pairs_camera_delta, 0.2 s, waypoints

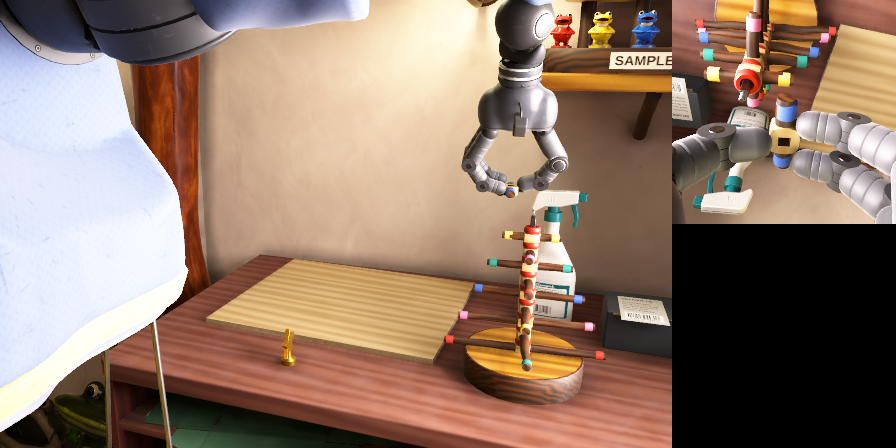R 277 -57 979, 9 83 55, -96 -7 26, 15, tips 0 -20 159, 15 18 160, -15 17 160. Base. Camera 524, 0 -96 -27

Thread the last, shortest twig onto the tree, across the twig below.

position x=+12 y=+4 z=-11 rotation rx=-0.2 ry=+0.4 rz=-0.3 grip=-15 thumb thumb_x=+0 thumb_y=+3 thumb_z=-1 index index_x=+0 index_y=-3 index_z=-1 middle middle_x=+0 middle_y=-3 middle_z=-1 | base forward=+0 left=+0 turn_left=+0.0
